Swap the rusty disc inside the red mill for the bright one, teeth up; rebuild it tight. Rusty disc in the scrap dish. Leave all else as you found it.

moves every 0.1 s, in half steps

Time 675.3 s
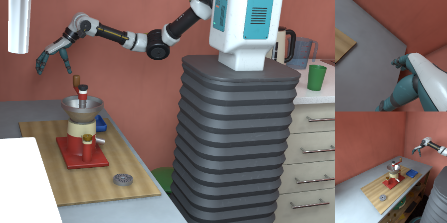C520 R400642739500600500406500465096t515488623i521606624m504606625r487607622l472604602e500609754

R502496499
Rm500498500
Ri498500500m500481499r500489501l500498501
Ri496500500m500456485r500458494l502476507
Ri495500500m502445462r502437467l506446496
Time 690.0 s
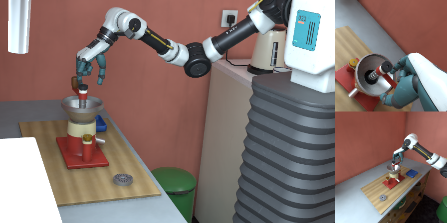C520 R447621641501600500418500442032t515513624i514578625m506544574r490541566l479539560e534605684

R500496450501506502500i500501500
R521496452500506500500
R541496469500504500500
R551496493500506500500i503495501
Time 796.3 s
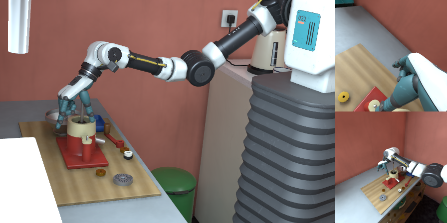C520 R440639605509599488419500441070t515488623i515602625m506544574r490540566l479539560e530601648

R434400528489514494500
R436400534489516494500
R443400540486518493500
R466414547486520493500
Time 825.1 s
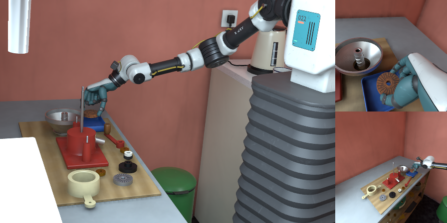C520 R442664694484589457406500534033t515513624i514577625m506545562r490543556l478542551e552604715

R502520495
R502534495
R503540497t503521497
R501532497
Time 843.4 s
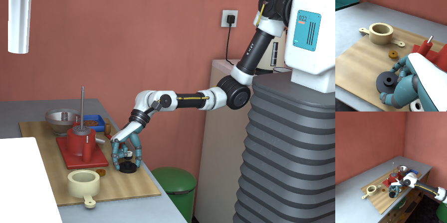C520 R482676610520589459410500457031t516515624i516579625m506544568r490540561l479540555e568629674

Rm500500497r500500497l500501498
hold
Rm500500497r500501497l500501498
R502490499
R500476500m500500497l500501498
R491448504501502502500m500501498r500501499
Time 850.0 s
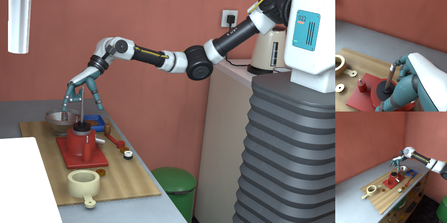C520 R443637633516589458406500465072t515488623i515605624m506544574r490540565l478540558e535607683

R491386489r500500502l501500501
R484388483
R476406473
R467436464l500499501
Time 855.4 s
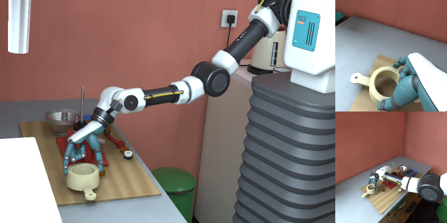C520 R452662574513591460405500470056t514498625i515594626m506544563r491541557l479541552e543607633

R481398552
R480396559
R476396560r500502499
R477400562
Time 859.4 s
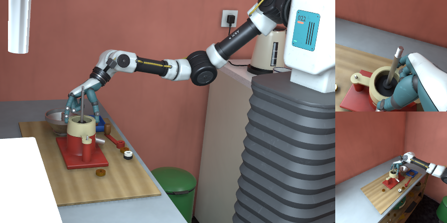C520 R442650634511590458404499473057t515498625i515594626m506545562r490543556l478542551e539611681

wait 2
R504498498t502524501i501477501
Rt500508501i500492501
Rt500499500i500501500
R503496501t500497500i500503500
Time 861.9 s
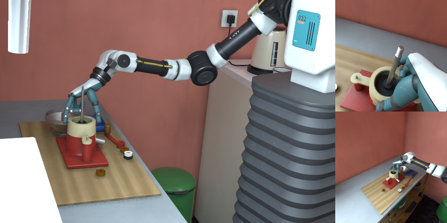C520 R443649633511590458404499473058t515497624i515596625m506543574r490540566l479539560e539611681

R504424500t500506500i500495500
R509398501t500510501i500491501m500500499r500500499l500500499
R513382501502498499500t500511500i500490500m500500498r500500497l500500498
R521378504503496501500t500505500i500496500m500501500r499500500l500499500
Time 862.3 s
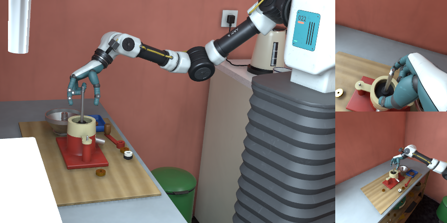C520 R444631634510590459404499473039t515509625i515583626m506543573r490540565l479539559e537608685

R535384507503494501500t500509499i500491499r500500501l500500501
R551394508504494500500t500502500i500495500
R571422513507490501500t500503500m500500501
R589450514510486502500t500503500i500498500
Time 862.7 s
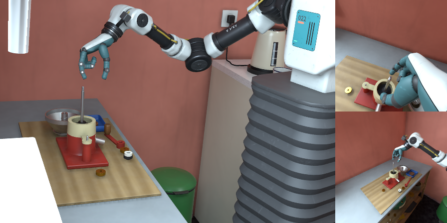C520 R453611636511592462405498469031t515514624i515576626m506544574r490540566l479539560e536602696

R598486506514482503500t500504500
R592514491515480504500t500502500i500496500
R569548468516478506500t500513498i501485497m500500498r500500498l500500498
R541570450516478506500t500501500i500499500m500499500r499500500l501500500
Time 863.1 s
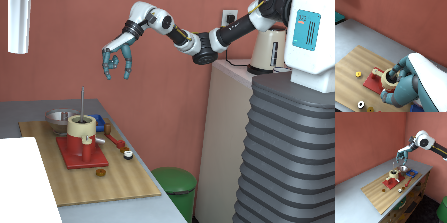C520 R470613636511596473410498457023t515519624i516571625m506544574r490540566l479539559e542602707

R513588434516480506500i500504500m500500501
R493592429514482507500i499508501m500500501r500500501l500500501
R486596426514484507500
R483594429512484508500
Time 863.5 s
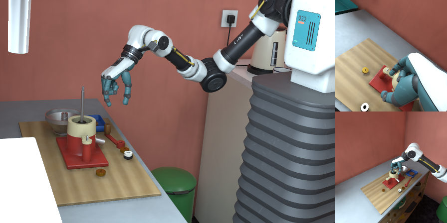C520 R470632623510598484416499446025t515519624i515574625m506544574r490540566l479539560e549619680

R483594429512484508500
R483594429512484508500
R483592429513484510500
R483592431511486510500
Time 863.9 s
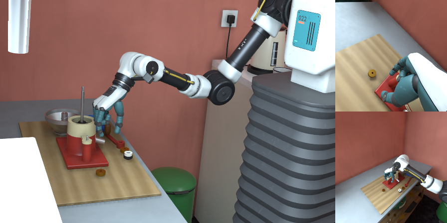C520 R466652609506600493423501436025t515519624i515574625m506544574r490540566l478539560e552622659

R483586435509486511500
R486576443508488509500
R489554459506492508500
R493534475502496506500
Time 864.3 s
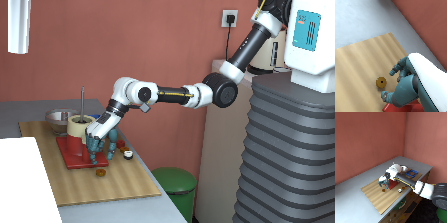C520 R463668597501600500429501430025t515519624i515574625m506544574r490540566l478539560e552620646

R498514490
hold
hold
hold
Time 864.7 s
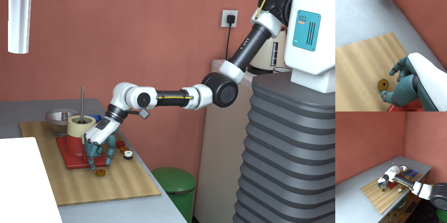C520 R463670596500600500429500429025t515519624i515574625m506544574r490540566l478539560e552619645

hold
hold
R501496502
hold
hold
R502496499
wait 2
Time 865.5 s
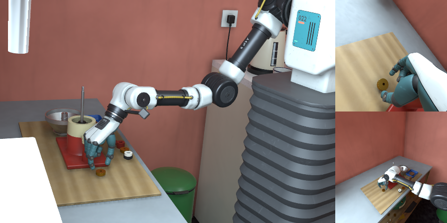C520 R463670596500600500429500429025t515519624i515574625m506544574r490540566l478539560e552619645

R504510498500498500500
R506522498
R506526498
R504522498503500501500
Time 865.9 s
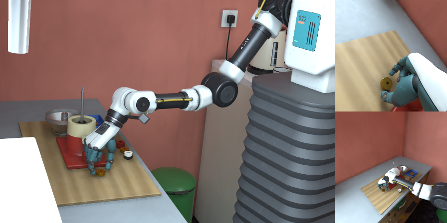C520 R463674596500600500430500429025t515519624i515574625m506544574r490540566l478539560e552619645

R502512499
hold
hold
Rt500507500i500495500
Rt500513500i500489500
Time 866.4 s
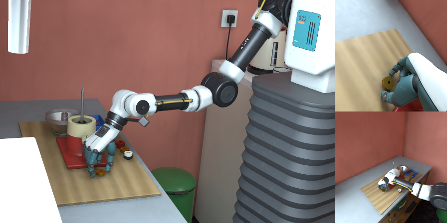C520 R463676596500600501430500429024t515520624i515574625m506544574r490540566l478539560e552619644

Ri500489500
Rt500503499i500498499
Rt500506498i501494498m500500498r500500498l501500499
Rt501512496i502489496m500500497r500500497l501500497
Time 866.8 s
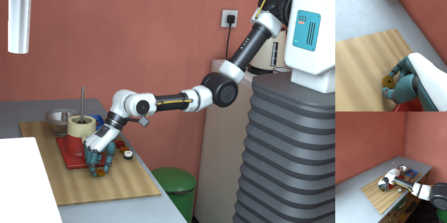C520 R463676596500600501430500429014t515527624i515568625m506544574r490540566l479539559e552619644

Rt501513496i502487497m500500497
Rt501513497m500500497r500500497l501500497
Rt501507498i501492498m500500497r500500497l501500498
Rt500503499i500496499m500500497l500500498
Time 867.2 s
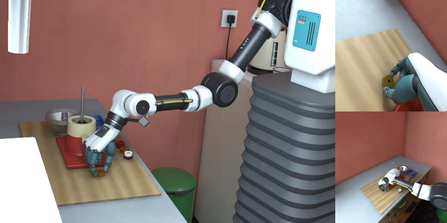C520 R463676596500600501430500429012t515528624i515567625m507544570r490540562l479539556e552619644

Rt500504499m500500497r500500497l500500498
Rm500500497r500501498
Rl500501498
hold
Rm500501499r499501499l500501499
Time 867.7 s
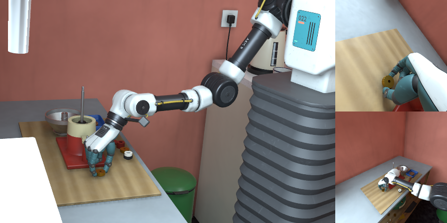C520 R463676596500600501430500429013t515527624i515567625m507544565r490541558l479541553e552619644

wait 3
Rt500503500i500498500
Rt500499500i500499500
Rt500498500i500502500
Rt500496500i500504500
Rt500493500i500507500m500500502r500500502l500500502
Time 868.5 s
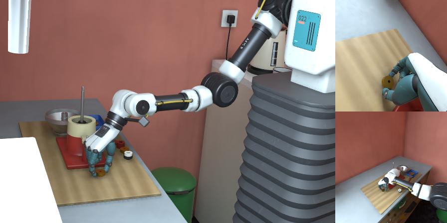C520 R463676596500600501430500429018t515524624i515570625m507545565r490541558l478541553e552619644

Rt500494500i500505500m500499505r500500503l500499504
Rm500500506r500500504
Rm500500506r500500503l500500503
Rm500500504l500500502
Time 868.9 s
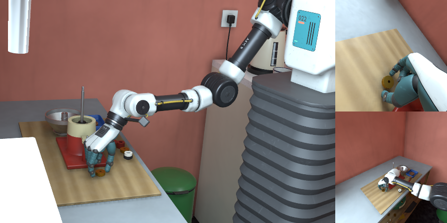C520 R463676596500600501430500429025t515519624i515574625m507544572r490541563l478540557e552619644

Rr500500502
Rr500500502l501500501
Ri500501500m500500501r500500502l501500501
hold
Rr500499501l500499501
Rr500499501
hold
R503498497498500501500
R502498495497500499500t500505500i500495500
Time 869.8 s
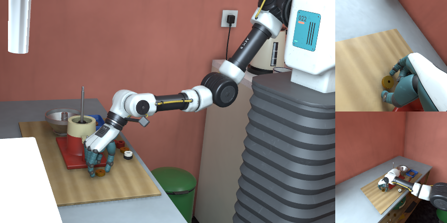C520 R463676596500600500430500429025t515519624i515575625m507544574r490540566l478539559e552619644

Rt500511500i500489500
Rt500511500i500489500
Rt500501500i500499500
Rt501505499i501494499m500500499r500500499l501500499
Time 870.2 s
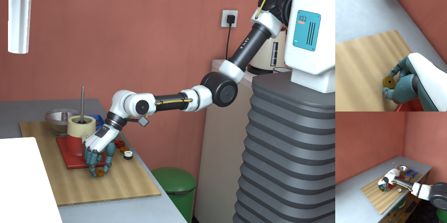C520 R463676595500600499430500429014t515527624i515568626m507544574r490540566l478539559e551619644

Rt501510497i502489497m500500497r500500497l501501497
Rt501513497i502487497
Rt501514496i502486496m500500497r500500497
Rt501513497m500500497r500500497l501500498
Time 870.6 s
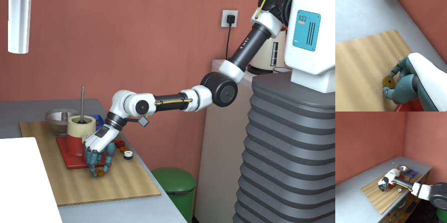C520 R463676595500600499430500429012t515528624i515567625m507544571r490540563l479540557e551619644

Rt501511497i501489497m500500497l501501498
Rt501506499i501493499m500500497r500500497l500500498
Rm500500497r500501497l500500498
Rt501505499i501495499m500500497l500500498
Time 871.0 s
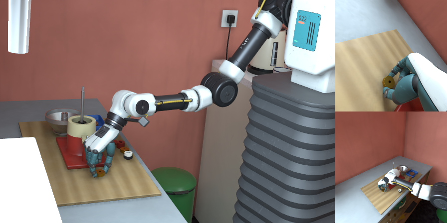C520 R463676595500600499430500429013t515527624i515567625m507544567r490540560l479540554e551619644

Rm500500497l500501498
Rr500501499
Rl500501500
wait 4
R504498498
hold
hold
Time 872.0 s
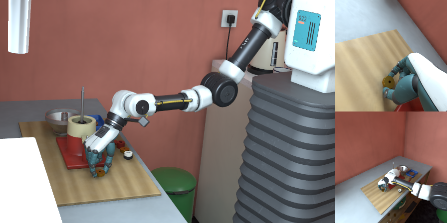C520 R463676595500600499430500429013t515527624i515567625m507544564r490542558l478541553e551619644

R504498498t502507499i501494499
Rr500501500
Rt502508498i501493498m500501500r500501499l500500499
R504492498t502511497i501490497m500501499
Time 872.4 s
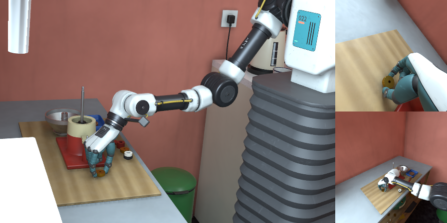C520 R463676595500600499430500429013t516527624i515567625m507544564r490542557l478541552e551619644

R503480501t501512497i501489497r499501498
R497458508t501509498i501491498
R486436519t500505499i500495499
R478422531i501495499r500500501
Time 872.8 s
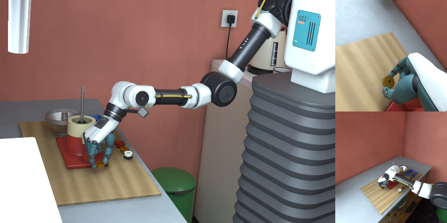C520 R461667597500600500430500429013t516527624i515567625m507545564r489543556l478541552e551619646

R472414540500498500500m500500501
R468412547500496500500r500499501l501500501
R466414547
R469426544500496500500
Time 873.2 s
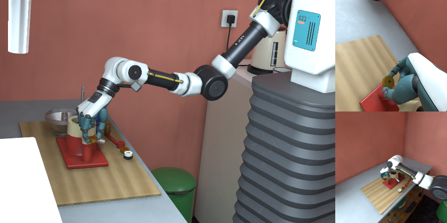C520 R455651607500600499431500427014t515527624i515567625m507545564r490542558l478541552e544616652

R473438538
R482456529
R491478519
R496492511
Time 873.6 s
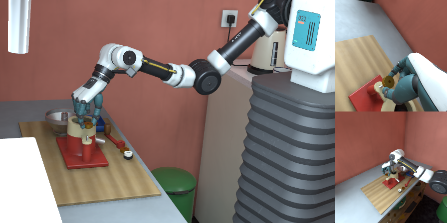C520 R450644612500600499432500427014t515527624i515567625m507545564r490542558l478541552e539613657

hold
hold
hold
R502502499t501508498i501492498
R503510501t501509498i501491498m500500499r500501499l500500499
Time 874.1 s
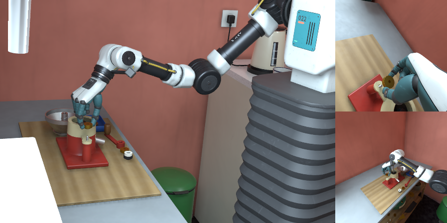C520 R450645612500600500432500427013t515528624i515567625m507545564r490542558l478541552e539612657

R503516501
R503518501
R503518501
R503518501
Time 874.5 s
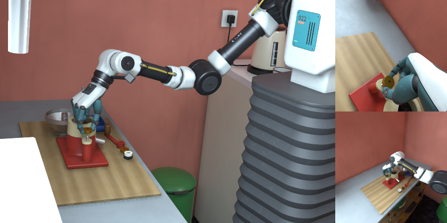C520 R450650613500600500432500427013t515528624i515567625m507545563r490543557l478541551e539613657

R503518501
R503516501
R502512499501500502500
R502508499
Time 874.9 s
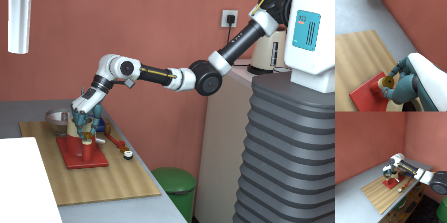C520 R450653613500600500432500427013t515527624i515567625m507545563r490543557l478541551e540613657

R504506498
R503502501500506500500
R502498499500540500500
R502498499500578500500t501510498m500500499r500500499l500501499
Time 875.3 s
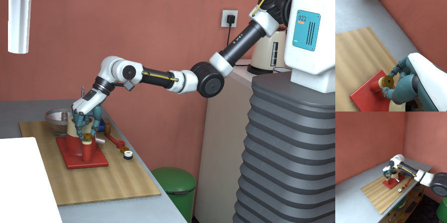C520 R450654613500600500421500439012t515528624i515565625m507545563r490543557l478541551e542615656

R504498498500600500500t501511497i501491498
R504498498500606500500t502513497i501489497
R504498498500612500500t504516495i502486496
R501498497503614501500t504518495i502484495
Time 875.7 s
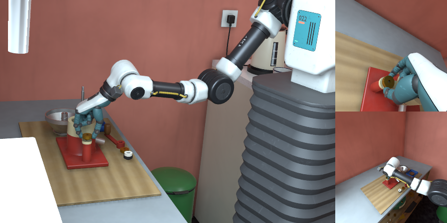C520 R450654613501600499400501508012t514528624i515565625m507545563r490543556l478542551e548617645

R501496497503596501500t502510498i501491498
R501496497501554502500t500501500i500499500
R500496500501520502500t500498500i500503500
Rt501496500i500505500
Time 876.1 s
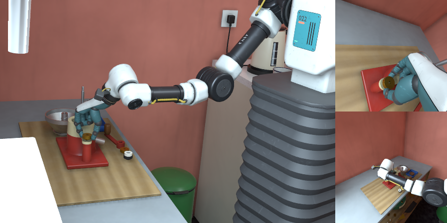C520 R450654613499600500409500541015t513526624i515566625m507545563r490543556l478542551e546612637

Rt501491500i500510500m500499502r500499502l500499501
Rt502486500i500512501m500499506r500498504l500499503
Rt502490500i500509500r500499503l500499505
Rt501495500i500505500m499500506r500499506l501499503
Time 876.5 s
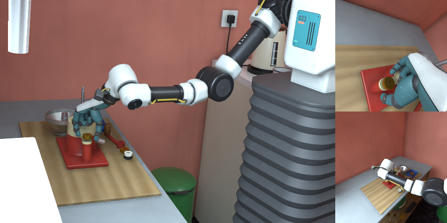C520 R450654613499600500409500541033t515514624i515579625m507544568r490541559l477541554e546612636

Rm499500506l502497504
Rr500500504l501498503
R513494499m500500503r500500502l501499504
R534492498500498500500r500500502l500500502
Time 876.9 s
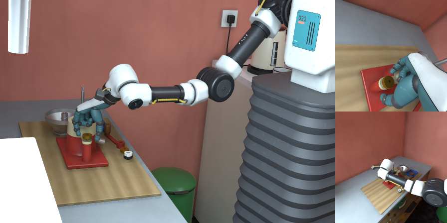C520 R451654613500600500409500541033t515513624i515580625m506544573r490541564l479539558e547612636

R551492498500496500500m500500501
R556494500500496500500l500500501
R550496489500496500500r500500501
R541498465499496498500i501494500
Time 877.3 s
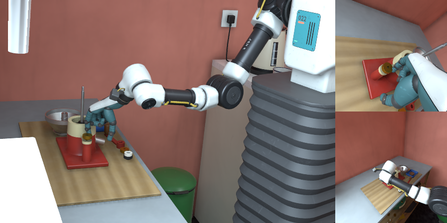C520 R461654613499600500408499539036t515513624i513585625m506544574r490541566l479539560e555618638

R519498448499496498500i502492500
R483496444500494500500i503492500
R454498459498492501500i503495500
R450500506500494500500i501500500
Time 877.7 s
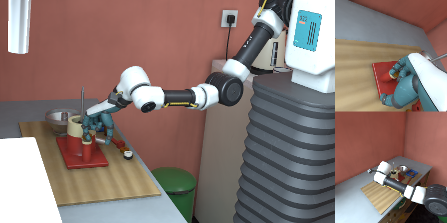C520 R457654604500600500407500536032t515513624i516577625m506544574r490541566l479539560e553614632

R469498539500496500500i500502500
R493494551498496501500i499503500
R522494545500496500500i498504500
R543496529500496500500
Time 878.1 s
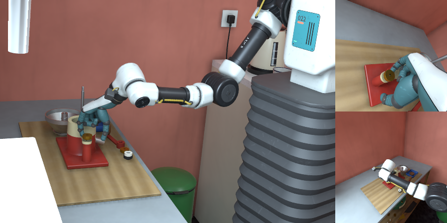C520 R456653613500600500406500533036t515514624i515585625m506544574r490541566l479539560e551616638

R552498499i498496500
R547498467500496500500i499493500
R525498448i500492501
R486498443500494500500i502491501
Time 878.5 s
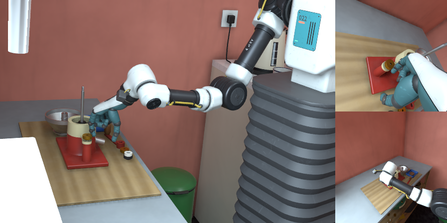C520 R463653610500600500406500533033t515513624i513578625m506544574r490541566l479539560e558619637

R458500453i502493500
R448502501500494500500i501498500
R466500537500494500500i501501500
R492496551i500504500
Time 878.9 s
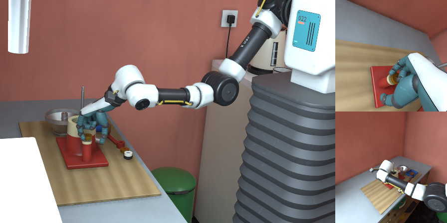C520 R454654608500600500404500528031t515514624i517576626m506544574r490541566l479539560e551615636

R521494548500496500500i499505500
R544496531i498501499
R554496503500496500500
R551498472i500494500
